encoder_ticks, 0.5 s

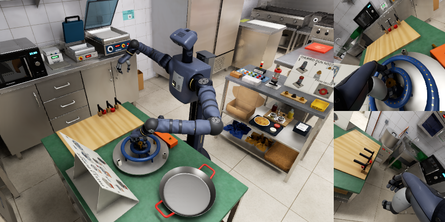R joints 136 103 -102 135 -94 89 -147, 361 -386 1098, 0 0 -100, 100 0 0, 36, tips 15 22 124, 21 72 125, 4 73 126, -13 73 122, -28 75 110. L joints 77 64 -77 97 106 -62 -38, 531 264 956, -1 1 -100, -41 91 1, 22, tips 18 -29 124, 24 -64 125, 6 -66 125, -9 -40 58, -21 -40 53. Torso joints 674. Base. Camera 854 1087 1819, -42 -69 -59, -86 51 2
3598,3216,886,3583,982,3063,372,36,15,22,124,21,72,125,4,73,126,-13,73,122,-28,75,110,2921,2773,1177,3148,3256,1338,1611,22,18,-29,124,24,-64,125,6,-66,125,-9,-40,58,-21,-40,53,674,0,0,2048

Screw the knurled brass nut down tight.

3597,3216,886,3583,982,3063,372,36,15,22,124,21,72,125,4,73,125,-13,73,122,-28,75,110,2921,2747,1186,3099,3309,1287,1494,29,18,-24,124,24,-69,125,6,-70,125,-9,-40,59,-21,-40,54,674,0,0,2048
